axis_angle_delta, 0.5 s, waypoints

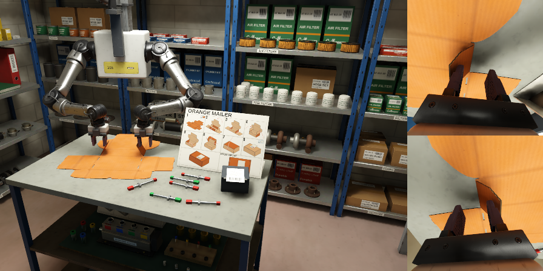R 470 -43 62, 0 -4 -100, -1 100 -4, 45. L 467 202 63, -1 4 -100, -1 100 4, 45. Base. Camera 1986 533 759, -92 -1 -39, -2 100 2

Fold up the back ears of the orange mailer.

right position: -0.1 2.9 -3.3; rotation: 0.79 -0.54 0.29 0.1; gripper: 4.5
left position: 0.0 -3.0 -3.4; rotation: -0.81 -0.16 -0.56 0.2; gripper: 4.5
